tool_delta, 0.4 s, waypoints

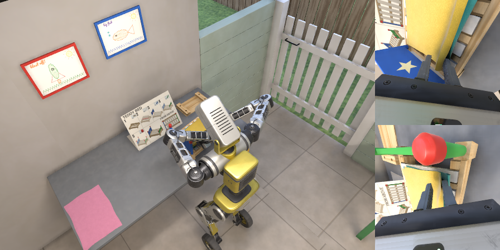R 89 1495 1286, -35 82 45, 72 54 -43, 22. L -54 1495 1149, -54 76 36, 53 64 -55, 28. Base. Camera 1606, -6 75 66, 100 7 0

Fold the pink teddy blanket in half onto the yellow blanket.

R500501496499500500500 L499500493499500500499 B500500501
